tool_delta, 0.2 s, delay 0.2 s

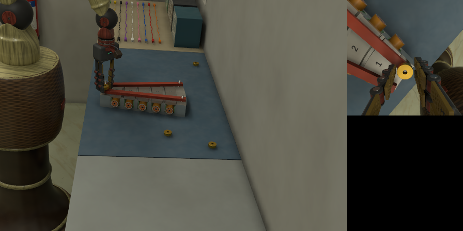R -195 840 1590, 0 100 0, -73 0 -69, 36. Base. Camera 935, 5 51 86, 100 -10 0

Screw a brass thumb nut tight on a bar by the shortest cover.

R500500500500499452484 B500500500
